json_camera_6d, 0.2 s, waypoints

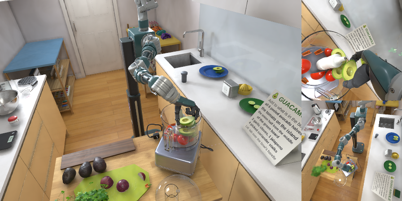R 172 90 921, 18 93 32, 91 -28 30, 73, tips 15 1 125, 23 88 126, 6 89 125, -10 43 56, -22 42 51. Base. Camera 886, -7 -82 -56
{"arm": {"position": [0.172, 0.090, 0.921], "rotation": [-0.372, -0.239, 0.897, 0.912, -0.277, 0.304], "gripper": 0.073, "thumb": [0.015, 0.001, 0.125], "index": [0.023, 0.088, 0.126], "middle": [0.006, 0.089, 0.125], "ring": [-0.010, 0.043, 0.056], "little": [-0.022, 0.042, 0.051]}, "base": [0.000, 0.000, 0.000]}

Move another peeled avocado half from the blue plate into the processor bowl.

{"arm": {"position": [0.173, 0.107, 0.933], "rotation": [-0.373, -0.239, 0.897, 0.911, -0.277, 0.305], "gripper": 0.058, "thumb": [0.015, 0.012, 0.126], "index": [0.022, 0.085, 0.126], "middle": [0.007, 0.082, 0.125], "ring": [-0.011, 0.043, 0.056], "little": [-0.022, 0.042, 0.051]}, "base": [0.000, 0.000, 0.000]}
